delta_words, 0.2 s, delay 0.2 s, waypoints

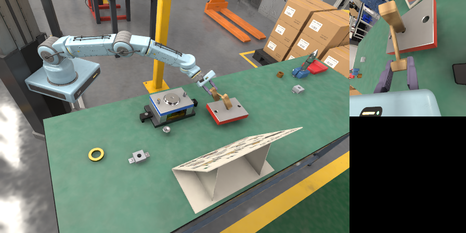R 281 678 798, 71 45 -55, -71 48 -52, 29. Camera 765, 10 74 66, 99 -13 0

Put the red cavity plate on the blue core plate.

R left 6 away 10 cw 3 close 10
